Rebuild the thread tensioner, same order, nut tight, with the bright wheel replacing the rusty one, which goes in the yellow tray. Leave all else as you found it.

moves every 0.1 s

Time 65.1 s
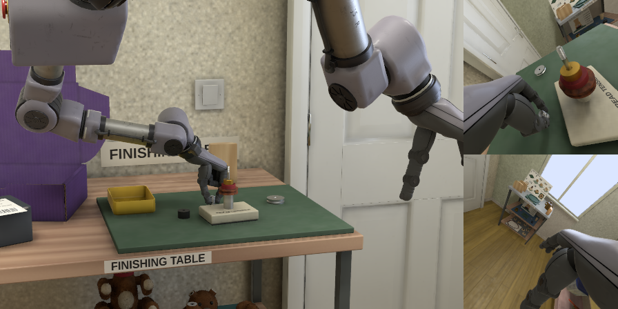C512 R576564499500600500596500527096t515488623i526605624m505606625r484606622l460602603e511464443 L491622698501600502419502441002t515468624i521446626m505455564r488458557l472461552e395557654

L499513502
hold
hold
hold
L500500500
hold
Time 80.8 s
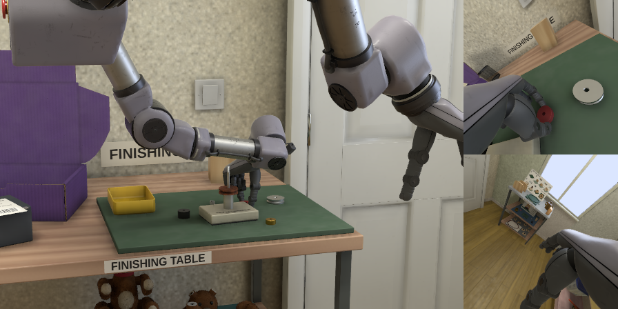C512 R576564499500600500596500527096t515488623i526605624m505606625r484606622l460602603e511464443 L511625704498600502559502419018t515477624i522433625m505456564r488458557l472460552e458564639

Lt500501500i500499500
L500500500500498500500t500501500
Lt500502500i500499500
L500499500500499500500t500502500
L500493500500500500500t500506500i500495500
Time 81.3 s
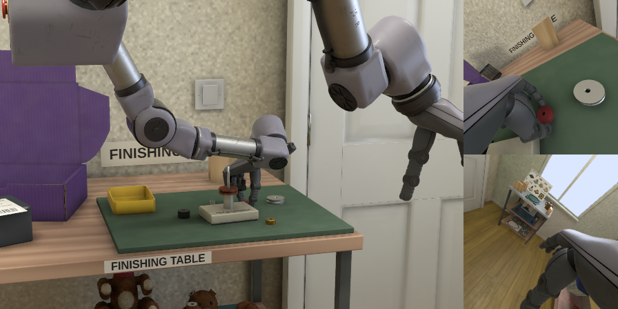C512 R576564499500600500596500527096t515488623i526605624m505606625r484606622l460602603e511464443 L511624704498600502561502421020t514479624i522431626m505456564r488458557l472460552e459564639

L500486499500502500500t501509500i501491500m500501505r500501504l500501504
L497477494500505500500t501510500i501489500m500501507r500501505l500502505
L494471487500508500500t501510500i501488500m500501507r500502506l500502505
L490466479500512500500t500510500i501489500m500500505r500501505l500501504
L488461473500514500500t500511500i501489500
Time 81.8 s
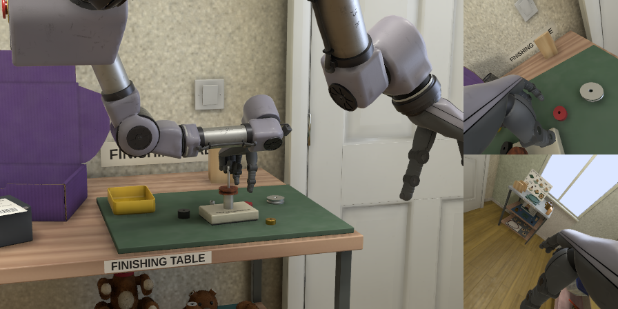C512 R576564499500600500596500527096t515488623i526605624m505606625r484606622l460602603e511464443 L508610697499600502549502413043t515494624i524414626m505457573r489460564l473462558e450567636

L486461469500515501500t500510500i501491500m500499502r500500502
L485464467500516501500t500506500
L486470469500516500500i500497500
L487476472500514500500
L491483479500510501500
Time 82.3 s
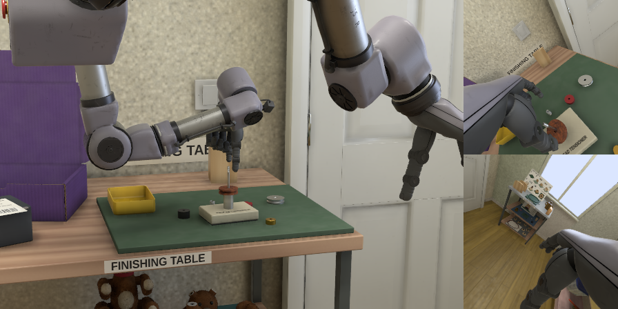C512 R576564499500600500596500527096t515488623i526605624m505606625r484606622l460602603e511464443 L501593682499600503524503403055t515502624i525406626m505456574r489460566l473462559e438572624

L494489486499507501500
L497495494499504500500
hold
hold
L501500500
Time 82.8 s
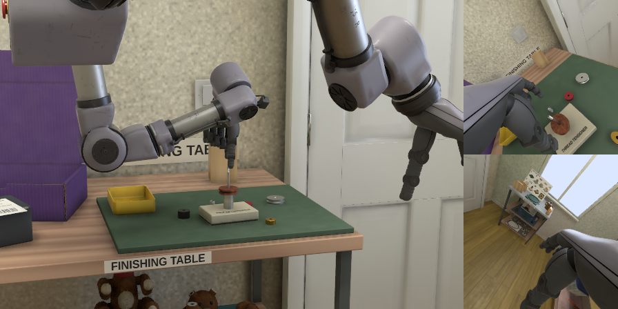C512 R576564499500600500596500527096t515488623i526605624m505606625r484606622l460602603e511464443 L500591679499600502519502402055t515502624i525406626m505456574r489460566l473462559e436573621

hold
hold
hold
L500504500t500496500i500503500
L499509499t500494500i499505500
L499515499
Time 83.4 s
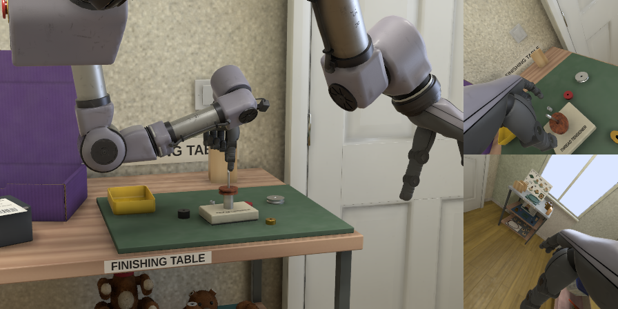C512 R576564499500600500596500527096t515488623i526605624m505606625r484606622l460602603e511464443 L500593679499600502519502402051t515498624i525409626m505456574r489460566l473462559e435573621

L500520499t500495500i500504500
L500524500t500495500i499504500
L500526500t500495500i500504500
L500523500t500496500i500504500
L500518500t500496500i500505500
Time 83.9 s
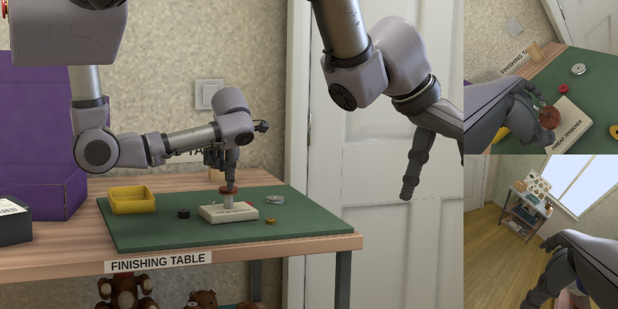C512 R576564499500600500596500527096t515488623i526605624m505606625r484606622l460602603e511464443 L500606679499600502519502402040t515491624i524416626m505456574r489460566l473462559e432573619

L500513500i500505500
L500509500t500497500i500505500
Lt500497500i500505500
L500502500t500497500i500505500
Lt500497500i500505500
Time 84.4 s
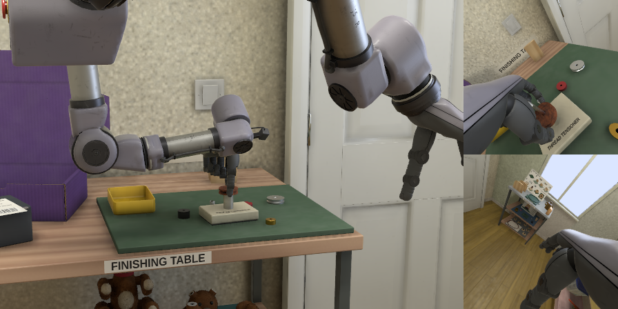C512 R576564499500600500596500527096t515488623i526605624m505606625r484606622l460602603e511464443 L500609679499600502519502402031t515486624i523424626m505456574r489460566l473462559e431574619

Lt500497500i500505500
Lt500496500i500505500
L500498500t500496500i500501500
L500492499t500496500
L500485499t500498500i500505499
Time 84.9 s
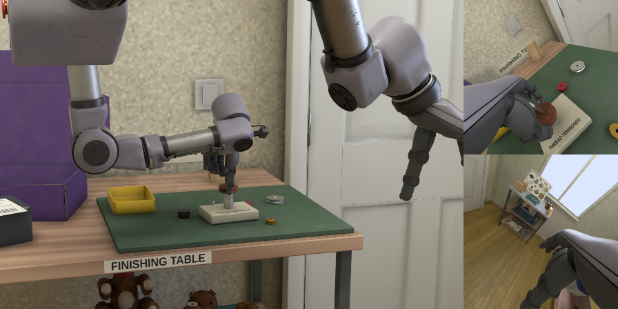C512 R576564499500600500596500527096t515488623i526605624m505606625r484606622l460602603e511464443 L499608679499600502519502402027t515483624i523425626m505456574r489460566l473462559e431574619

L500478500t500494499i499511498m500500498r500499498l500500499
L500474500t501490499i499515497m500500497r500500497l500500497
L500471500m500500497r500500497
L499472500t501489498i499514497m500500497r500500497
L496474502500499500500m500500497r500500497l500500498
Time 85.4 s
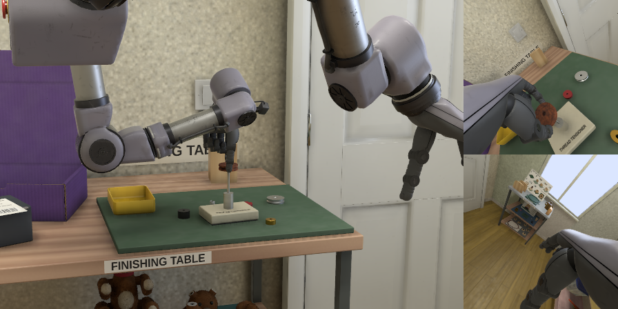C512 R576564499500600500596500527096t515488623i526605624m505606625r484606622l460602603e511464443 L499593679500600502519502402025t515482624i523427626m505456570r489460562l473462556e434573620

L491480504m500500497r500500497l500500498
L478493511500497500500m500500497r500499497l500500498
L466508517500496500500i499512497m500500497r500499497l500499498
L457515521500495501500
L454518522500494500500m500500497r500499498l500499498
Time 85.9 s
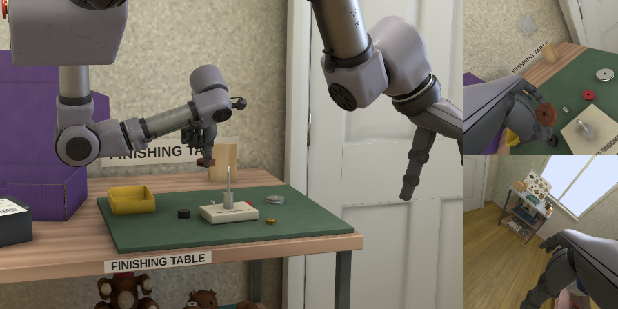C512 R576564499500600500596500527096t515488623i526605624m505606625r484606622l460602603e511464443 L483594687499600502526502403026t514483624i523429626m505456566r488459557l473461553e420572631

L453518523500494500500
L453518523500495500500
L453517523500495500500t503488498m500499498r500499499l500499499
L453518522500494500500
L453518523500494500500
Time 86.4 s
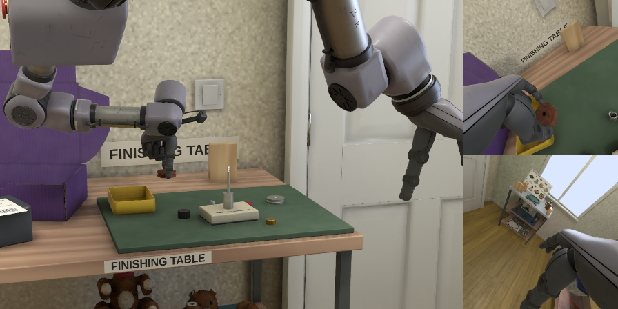C512 R576564499500600500596500527096t515488623i526605624m505606625r484606622l460602603e511464443 L458604699499600502536502407026t515483624i523429625m505455562r488457556l472460551e390555653

L453518523500494500500
L457516521500495500500
L464514518500495500500
L472510514500496501500
L481506509
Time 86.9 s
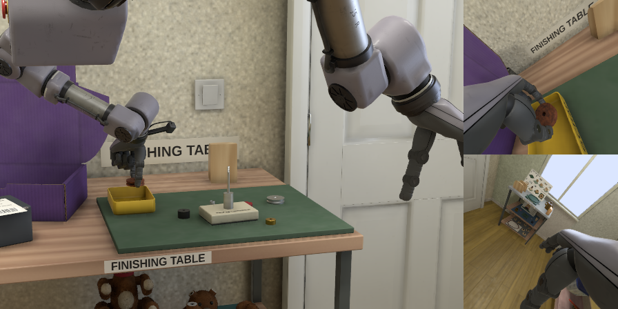C512 R576564499500600500596500527096t515488623i526605624m505606625r484606622l460602603e511464443 L439612709498600502544503410026t515483624i523429625m505455562r488457556l472460551e377529671

L491503504500499500500
hold
hold
hold
hold
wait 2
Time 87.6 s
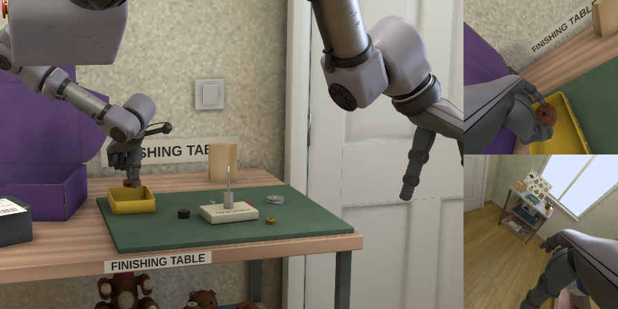C512 R576564499500600500596500527096t515488623i526605624m505606625r484606622l460602603e511464443 L437612709499600502544503410026t515483624i523429625m505455562r488457556l472460551e377526673

L499503496
L498506492
L498512489
L498517490
L498520493
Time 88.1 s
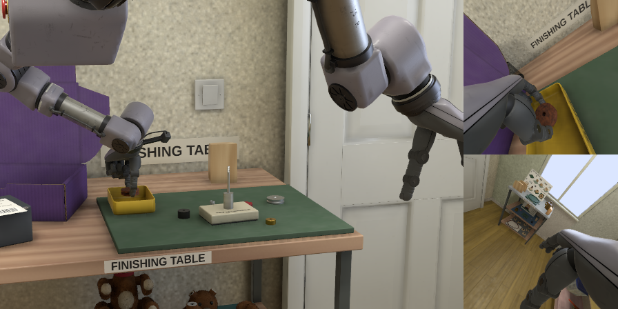C512 R576564499500600500596500527096t515488623i526605624m505606625r484606622l460602603e511464443 L436618705499600502544503410026t515483624i523429625m505455562r488457556l472460551e375536664

L499519498
L500514500
L501510499
hold
hold
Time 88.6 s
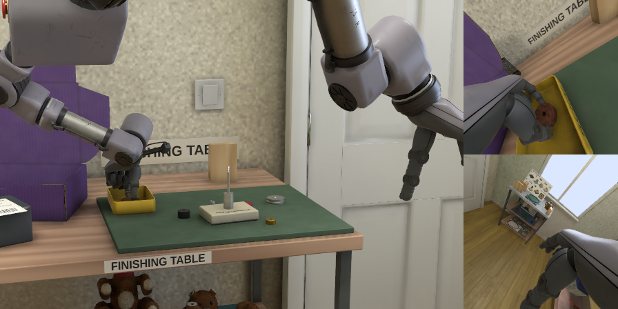C512 R576564499500600500596500527096t515488623i526605624m505606625r484606622l460602603e511464443 L437623705499600502544503410026t515483624i523428626m505455562r488457556l472460551e376544656

hold
Lt501494500i499506499
L499500501500499500500t499500500i500500501
Lt500501500i500499500
L500501500500498500500
Lt500501500i500500499
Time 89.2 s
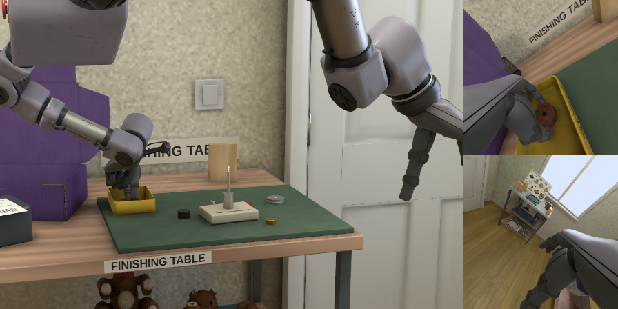C512 R576564499500600500596500527096t515488623i526605624m505606625r484606622l460602603e511464443 L436623705499600502546502411028t514484624i523427626m505455562r488457556l472460551e377544656

L500499500500499500500i500499500
L500495500t501506500i501495500m500500501
L500490500i501493500m500501505r500502505l500501504
L500484500500501500500t501503500m500501506r500503506
L500479500500502500500t500499500i500498500m500500506r500502508l500501505
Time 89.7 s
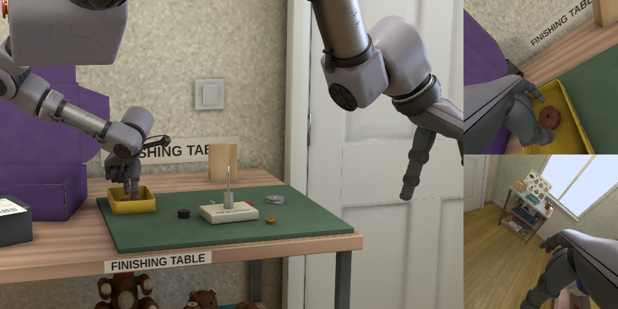C512 R576564499500600500596500527096t515488623i526605624m505606625r484606622l460602603e511464443 L436618705499600502545503411036t515489624i524420626m505456567r489460561l473461555e376539660

L500482500500502500500m500500506r500501506l500501504
L500487500m500500505r500500504l500501504
L500494500m500501504
hold
hold
hold
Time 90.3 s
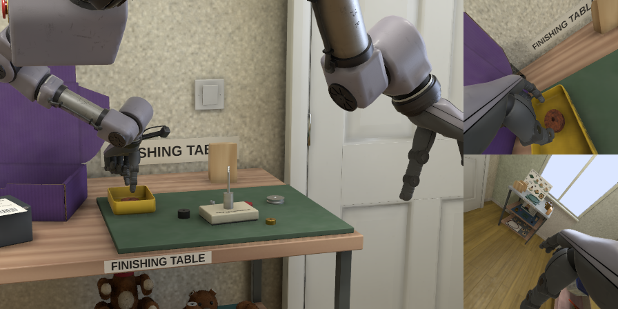C512 R576564499500600500596500527096t515488623i526605624m505606625r484606622l460602603e511464443 L436614705499600502544503410034t515488624i523420626m505457574r489460566l473462559e375531668

Lt500503501i500496501
Lt500510501i501488501
Lt500518500i502481500
Lt500520498i502481498
Lt500515498i501487498
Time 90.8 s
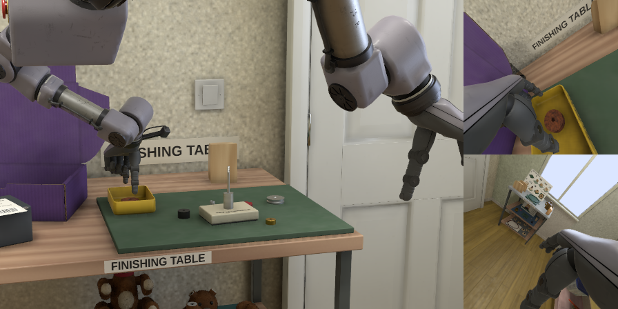C512 R576564499500600500596500527096t515488623i526605624m505606625r484606622l460602603e511464443 L436614705499600502544503410064t515507624i526399626m505457574r489460566l473462559e375531667

hold
hold
hold
hold
L503494500500501500500t500499500i500502500
L508488501500502500500t500495501i499505500
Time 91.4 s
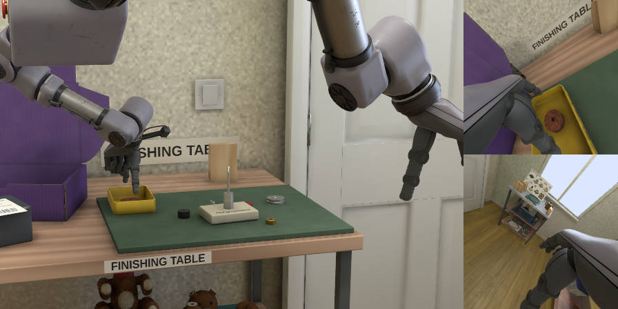C512 R576564499500600500596500527096t515488623i526605624m505606625r484606622l460602603e511464443 L436614705499600502544502410070t515512623i526397625m505457574r489460566l473462559e375530669

L522492503500506500500t500492501i499508500
L537500504500511500500t500490501i499507499
L549506504500515500500t500490500
L554506507500516500500t500490496i499505497
L555507507500516500500t500489491i499507493
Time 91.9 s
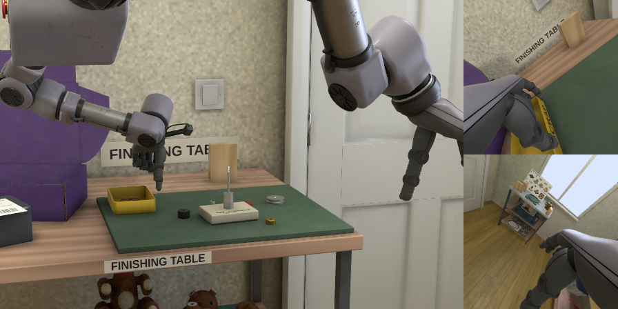C512 R576564499500600500596500527096t515488623i526605624m505606625r484606622l460602603e511464443 L456612707499600502525502403049t515497624i524410625m505457574r489460566l473462559e385548660

L555508507500516500500t500493492i499507492
L555508506500516499500t500496493i500504493
L556507507501517499500t500497494i500504493
L556507507501517499500t500497500i500503500
L555507507500516500500t500499499i500501499
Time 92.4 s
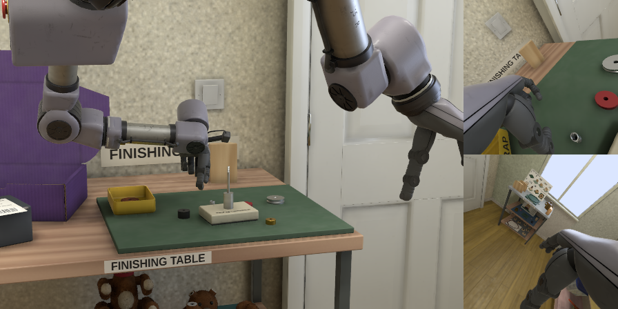C512 R576564499500600500596500527096t515488623i526605624m505606625r484606622l460602603e511464443 L486616711500600502495502400034t515488613i524420615m505457574r489460566l473462559e410564651

L555508507500516500500t500499499i500501498
L556508507500516499500
L556508506500516499500
L556507507501516499500
L552506506501515499500
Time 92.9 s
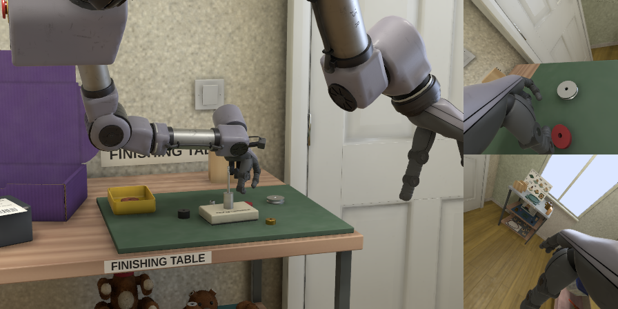C512 R576564499500600500596500527096t515488623i526605624m505606625r484606622l460602603e511464443 L516620714500600501466501406033t515487612i524421613m505457574r489460566l473462559e437566648

L544506506500513499500
L532505504500510500500
L521503503500507500500
L510502501
hold
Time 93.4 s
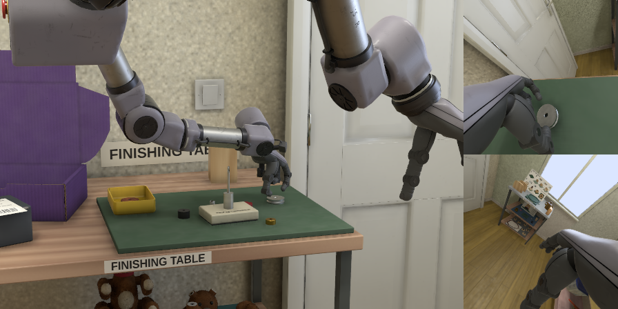C512 R576564499500600500596500527096t515488623i526605624m505606625r484606622l460602603e511464443 L531622716501600501452501413033t515487612i524421613m505457574r489460566l473462559e452563648

hold
hold
hold
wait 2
L499504501
L499508501
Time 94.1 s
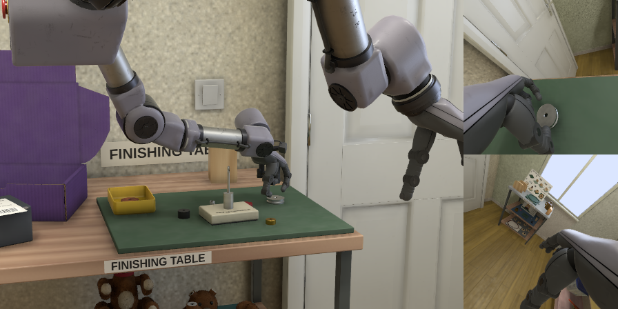C512 R576564499500600500596500527096t515488623i526605624m505606625r484606622l460602603e511464443 L531623717501600501452501412033t515487612i524421613m505457574r489460566l473462559e452563648

L499511501
L500512500
L500511500501500499500
L500507500
L500504500
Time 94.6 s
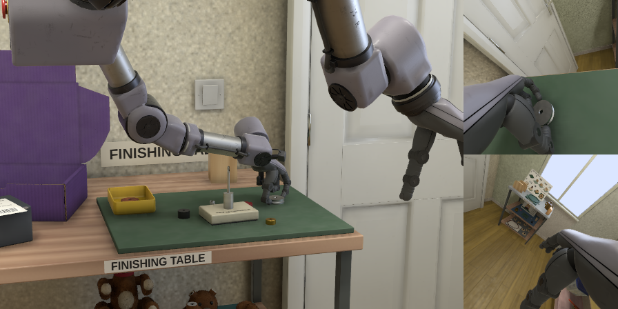C512 R576564499500600500596500527096t515488623i526605624m505606625r484606622l460602603e511464443 L531628717502600502452502412033t515487612i524421613m505457574r489460566l473462559e453562648

hold
hold
L499504500t500499498i500501498
Lt501495497i500505497
L499504500
Lt500495499i500504499
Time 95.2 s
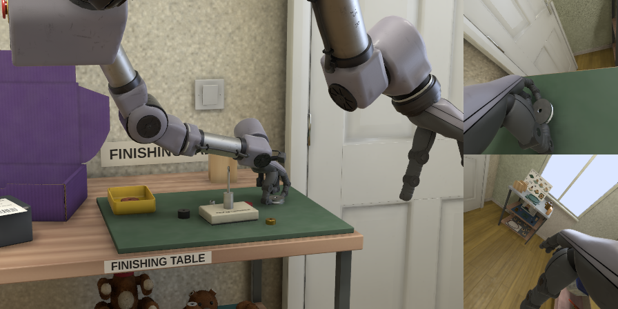C512 R576564499500600500596500527096t515488623i526605624m505606625r484606622l460602603e511464443 L531629717501600502452502412028t516484608i523425610m505457574r489460566l473462559e454562648

Lt500495500i500504500
L500500500t500493500i500505500
L499495500t500496500i500502499
L498489498500501500500t501493498i500506497m500500498r500500498l500500498
L495483494500503500500t501489497i499510495m500500497r500500497
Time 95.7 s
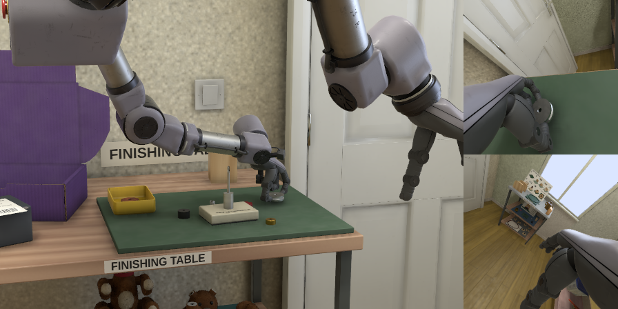C512 R576564499500600500596500527096t515488623i526605624m505606625r484606622l460602603e511464443 L530626716502600502451502413024t515481608i523426609m505457573r489460565l473462558e452563648

L490479488500505500500m500500497l500500497
L484475481500508501500i499511497m500500497r500500497
L479471475500511501500i499510497m500500497r500500497l500500498
L477469472499512500500m500500497l500500498
L475468471499512500500m500500497r500500497l500500498
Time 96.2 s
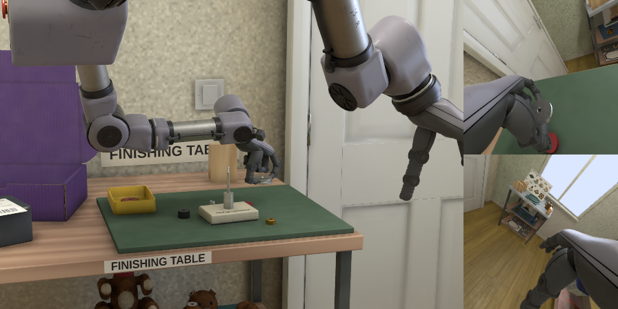C512 R576564499500600500596500527096t515488623i526605624m505606625r484606622l460602603e511464443 L522613706501600502438503421024t514480608i523427609m505457568r489460560l473462555e433567647

L476468471499512500500
L476469470499512500500t502490498m500500497r500499497l500499498
L475472470500513500500
L474476468499513500500
L474483469499513501500m500499498r500499499l500499498
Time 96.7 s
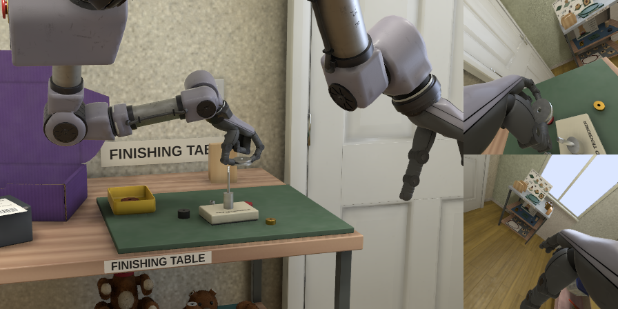C512 R576564499500600500596500527096t515488623i526605624m505606625r484606622l460602603e511464443 L507596688502600502421503439024t514480608i523427609m505457565r488459557l473461553e410564651

L478491473499511501500
L483497479499509500500
L489499486499506500500m500499499r500499499l500499499
L495499494
L499500498
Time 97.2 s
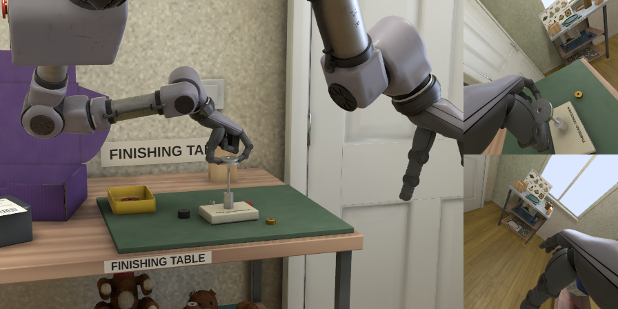C512 R576564499500600500596500527096t515488623i526605624m505606625r484606622l460602603e511464443 L500595680502600501414502448025t514480608i523427609m505455563r488457556l472460550e399560652

hold
hold
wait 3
L500503501t503489497
L500507501
L500508501
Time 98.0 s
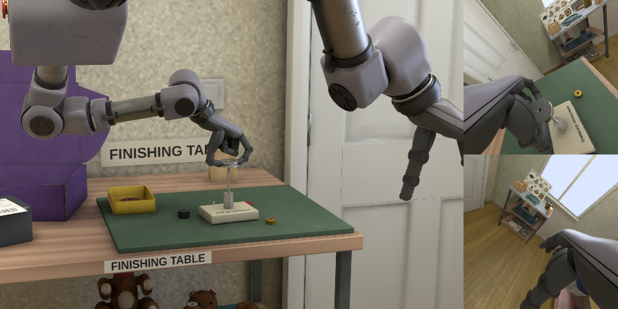C512 R576564499500600500596500527096t515488623i526605624m505606625r484606622l460602603e511464443 L500597680502600501414502448025t515480608i523427609m505455562r488457555l472460550e399560651

L500506500
hold
L500501500
hold
hold
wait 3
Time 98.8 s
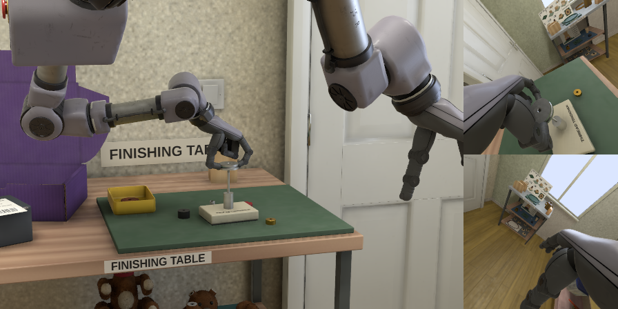C512 R576564499500600500596500527096t515488623i526605624m505606625r484606622l460602603e511464443 L500598680502600501414502448025t515480608i523427609m505455562r488457555l472460550e399561650

L501506500
L500513500
L500518500
L500522501
L499528500
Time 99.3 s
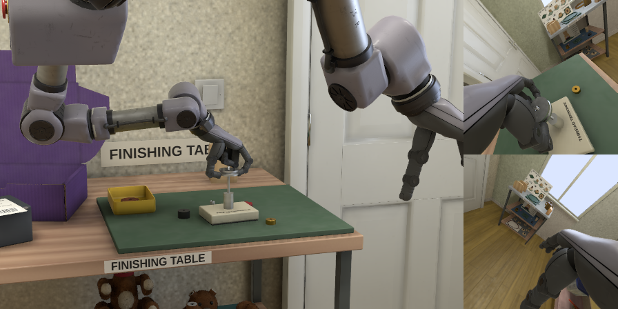C512 R576564499500600500596500527096t515488623i526605624m505606625r484606622l460602603e511464443 L500606680502600501414502448025t516481608i523427609m505455562r488457555l472460550e400563646

L500528499t500489499
L501517500
L500511500
L500506500
hold
